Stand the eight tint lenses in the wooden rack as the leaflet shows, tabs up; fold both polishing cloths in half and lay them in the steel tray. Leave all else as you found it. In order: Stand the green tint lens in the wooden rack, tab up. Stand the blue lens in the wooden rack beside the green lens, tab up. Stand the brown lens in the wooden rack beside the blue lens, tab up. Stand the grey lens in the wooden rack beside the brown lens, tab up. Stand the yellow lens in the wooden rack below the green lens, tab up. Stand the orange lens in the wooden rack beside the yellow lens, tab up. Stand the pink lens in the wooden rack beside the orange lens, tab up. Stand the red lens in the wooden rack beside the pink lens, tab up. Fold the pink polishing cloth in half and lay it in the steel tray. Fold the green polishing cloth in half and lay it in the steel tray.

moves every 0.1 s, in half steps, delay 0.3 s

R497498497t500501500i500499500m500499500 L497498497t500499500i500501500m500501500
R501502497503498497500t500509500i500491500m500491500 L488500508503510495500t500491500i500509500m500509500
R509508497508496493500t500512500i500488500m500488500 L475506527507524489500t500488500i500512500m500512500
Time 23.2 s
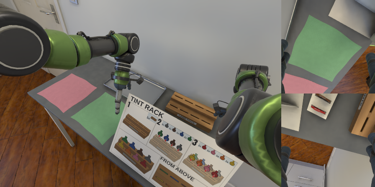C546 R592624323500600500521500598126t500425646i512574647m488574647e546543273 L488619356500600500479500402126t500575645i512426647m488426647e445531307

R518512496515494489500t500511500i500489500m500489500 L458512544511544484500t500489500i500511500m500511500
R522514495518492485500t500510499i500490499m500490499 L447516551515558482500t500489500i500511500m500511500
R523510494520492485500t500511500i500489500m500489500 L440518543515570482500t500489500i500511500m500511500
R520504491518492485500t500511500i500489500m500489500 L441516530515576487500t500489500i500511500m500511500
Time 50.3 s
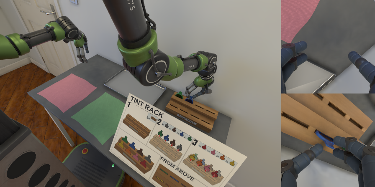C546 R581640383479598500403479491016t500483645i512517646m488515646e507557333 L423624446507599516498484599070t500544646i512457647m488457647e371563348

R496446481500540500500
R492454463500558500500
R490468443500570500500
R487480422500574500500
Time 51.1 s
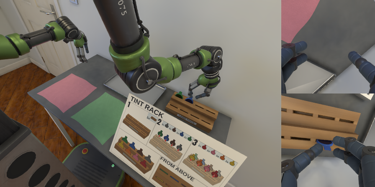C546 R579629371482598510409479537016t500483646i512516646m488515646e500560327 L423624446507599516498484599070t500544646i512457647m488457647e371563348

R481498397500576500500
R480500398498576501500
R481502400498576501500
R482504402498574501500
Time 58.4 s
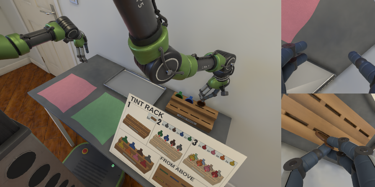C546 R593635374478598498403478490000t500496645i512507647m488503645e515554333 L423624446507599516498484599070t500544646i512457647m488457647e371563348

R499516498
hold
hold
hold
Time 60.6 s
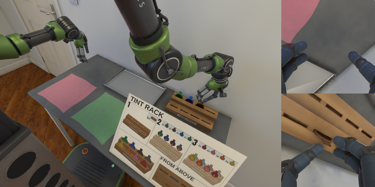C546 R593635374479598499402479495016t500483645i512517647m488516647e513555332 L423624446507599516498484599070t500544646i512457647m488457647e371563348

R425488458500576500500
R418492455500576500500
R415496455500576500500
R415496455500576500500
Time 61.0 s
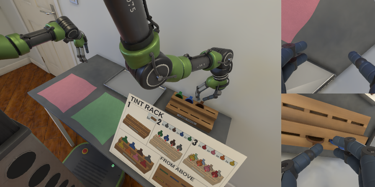C546 R585630370480598508407478531016t500483645i512516647m488516647e504559328 L423624446507599516498484599070t500544646i512457647m488457647e371563348

R415498455500576500500
R416500456498576501500
R418502455498576501500
R419506457498576501500
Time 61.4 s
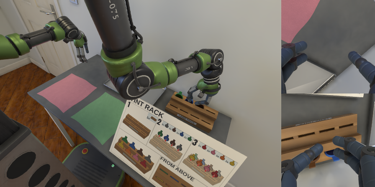C546 R572629363485598516428479566016t500483645i512516647m488516647e492562322 L423624446507599516498484599070t500544646i512457647m488457647e371563348

R419508457500576500500
R423522459500574500500
R430544464500572500500
R443560471500564500500
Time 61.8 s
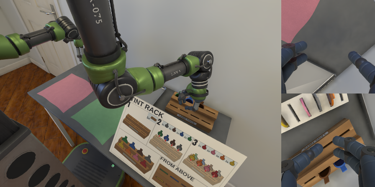C546 R559630356493598520462479590016t500483645i512516647m488516647e482563316 L423624446507599516498484599070t500544646i512457647m488457647e371563348

R462564478500550500500
R476552486500534500500
R488532491
hold
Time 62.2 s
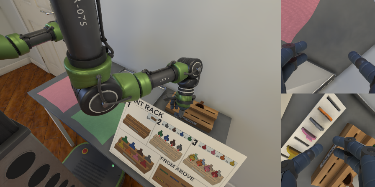C546 R549636351501598521499479598016t500483645i512516647m488516647e476563312 L423624446507599516498484599070t500544646i512457647m488457647e371563349

hold
R499500498
hold
hold
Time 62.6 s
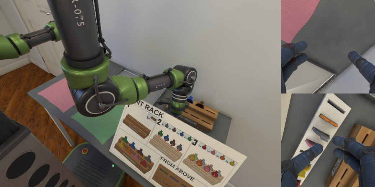C546 R547642350504598521510479597016t500483645i512516647m488516647e475563311 L423624446507599516498484599070t500544646i512457647m488457647e371563349

hold
R500498500
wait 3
R500512496
R499526494
R499536494
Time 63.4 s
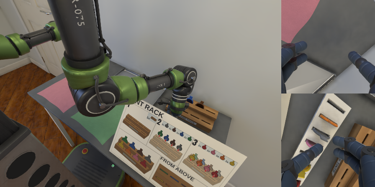C546 R547642350504598521510479597016t500483645i512516647m488516647e475563311 L423624446507599516498484599070t500544646i512457647m488457647e371563349

R498536497
R499526498
hold
hold
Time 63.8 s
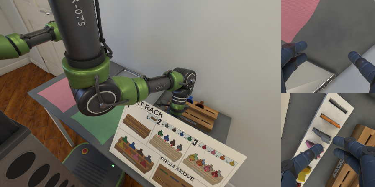C546 R547646349504598521510479597016t500483645i512516647m488516647e476563312 L423624446507599516498484599070t500544646i512457647m488457647e371563349

Rt500503500i500496500m500496500
Rt500504500i500495500m500495500
Rt500504500i500495500m500495500
Rt500504500i500495500m500495500
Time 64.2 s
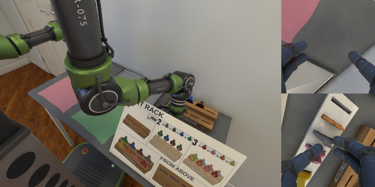C546 R547649349504598521510479597016t500483645i512516647m488516647e477563312 L423624446507599516498484599070t500544646i512457647m488457647e371563349

Rt500504500i500495500m500495500
Rt500504500i500495500m500495500
Rt500504500i500495500m500495500
Rt500504500i500496500m500496500
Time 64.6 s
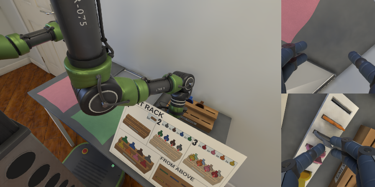C546 R547649349504598521510479597006t500487645i512510647m488510647e477563312 L423624446507599516498484599070t500544646i512457647m488457647e371563349

Rt500504500
Rt500502499i500497499m500498499
Rt500505497i500494497m500496498
Rt500508495i500491495m500493496
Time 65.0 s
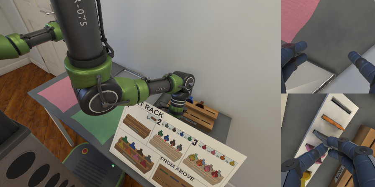C546 R547649349504598521510479597000t500491645i512506647m488505647e477563312 L423624446507599516498484599070t500544646i512457647m488457647e371563349

hold
Rt500508496i500491496m500494497
Rt500507497
R499488498
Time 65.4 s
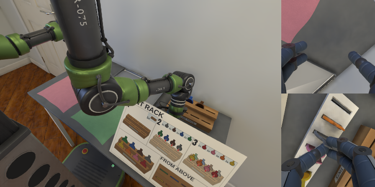C546 R547649349504598521510479597000t500494644i512505646m488502645e477563312 L423624446507599516498484599070t500544646i512457647m488457647e371563349

R499466498500498500500
R504442500500486500500
R513422502500466500500
R529422506499448503500
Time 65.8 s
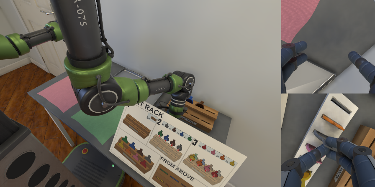C546 R547647349504598521510479597000t500494644i512504646m488502645e476563312 L423624446507599516498484599070t500544646i512457647m488457647e371563349

R548432511498434501500
R571450519500428500500
R588468523500426500500
R601482526500426500500
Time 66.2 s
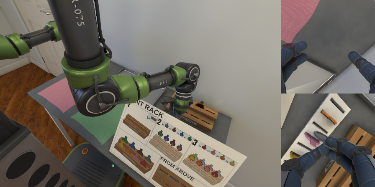C546 R551635351498598521487479597000t500494644i512504646m488502645e477563312 L423624446507599516498484599070t500544646i512457647m488457647e371563349

R605490529500426500500
R607492528499426498500
R604492527499424498500
R604494527501424497500
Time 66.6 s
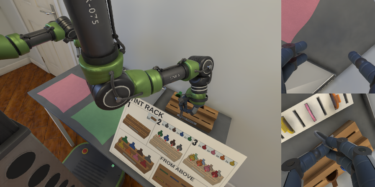C546 R566631355489598518449479583000t500494644i512504646m488502645e488563318 L423624446507599516498484599070t500544646i512457647m488457647e371563349

R602496528502426499500
R601496526502426499500
R601496529501426497500
R597500527501426497500
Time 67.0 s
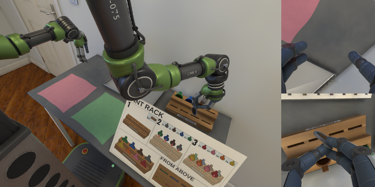C546 R583631359482598513419478555000t500494644i512504646m488502645e502560325 L423624446507599516498484599070t500544646i512457647m488457647e371563348

R590504526501426497500
R575508521501432497500
R555508514501444497500
R533508509499460498500
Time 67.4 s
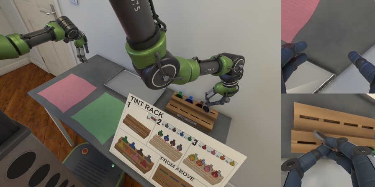C546 R599631364479598505404478518000t500494644i512504646m488502645e517553330 L423624446507599516498484599070t500544646i512457647m488457647e371563348

R515504503
hold
hold
R497498499502500499500
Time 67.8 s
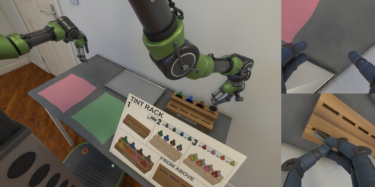C546 R607633366478598499403478492000t500494644i512504646m488502645e525548333 L423624446507599516498484599070t500544646i512457647m488457647e371563348

hold
hold
R495502499501498502500
R492506498502496503500
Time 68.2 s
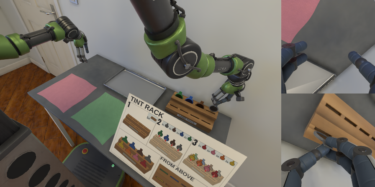C546 R607633366479598499403479491000t500494644i512504646m488502645e525548333 L423624446507599516498484599070t500544646i512457647m488457647e371563348

R492512498
R493518500
R495522499
R497526499
R497520499
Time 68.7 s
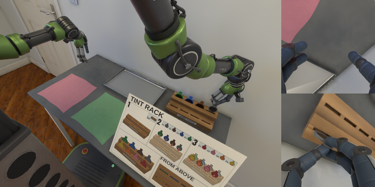C546 R606635366477597499403477490000t500494644i512504646m488502645e526548333 L423624446507599516498484599070t500544646i512457647m488457647e371563348

R497514499
hold
R497502499
hold
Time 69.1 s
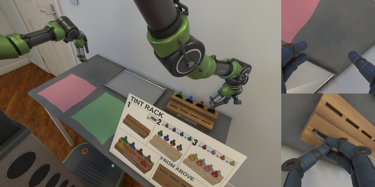C546 R606639366477597499403477489000t500494644i512504646m488502645e528547334 L423624446507599516498484599070t500544646i512457647m488457647e371563348

hold
hold
hold
hold
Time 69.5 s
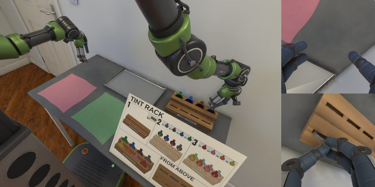C546 R606640366477597499403477489000t500494644i512504646m488502645e528546334 L423624446507599516498484599070t500544646i512457647m488457647e371563348

Rt500506498i500491496
R495496499
hold
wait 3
Rt500503499i500495498m500498499
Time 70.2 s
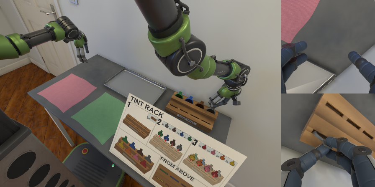C546 R606640366477597499403477489000t500494644i512504646m488501645e528547334 L423624446507599516498484599070t500544646i512457647m488457647e371563348

Rt500500499i500499500m500499500
Rt500498500i500502500m500502500
Rt500497500i500503500m500503500
Rt500496500i500504500m500504500
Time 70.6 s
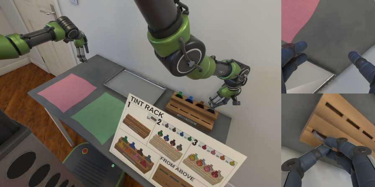C546 R606639366477597499403477489000t500493644i512505646m488502645e528547334 L423624446507599516498484599070t500544646i512457647m488457647e371563348

Rt500491501i500510500m500510501
Rt500491501i500510500m500511501
Rt500495501i500507500
Rt500498500m500506501
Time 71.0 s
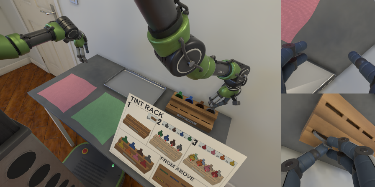C546 R605640366477597499403477489000t500490644i512508646m488505645e528547334 L423624446507599516498484599070t500544646i512457647m488457647e371563348

hold
R499486498500502500500
R496464498500504500500
R491450493500518500500
